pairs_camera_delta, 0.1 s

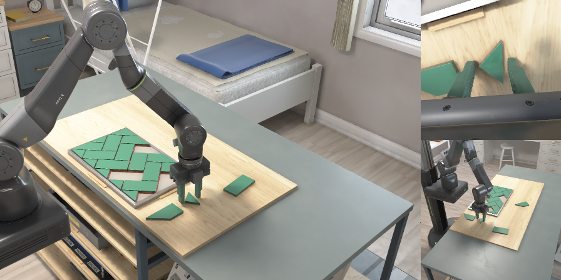R -62 169 1522, -3 85 52, 84 -26 48, 45. Base. Camera 970, 3 -85 -52

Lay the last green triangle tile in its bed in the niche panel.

position x=+0 y=+0 z=+0 grip=-18 | base forward=+0 left=+0 turn_left=+0.0
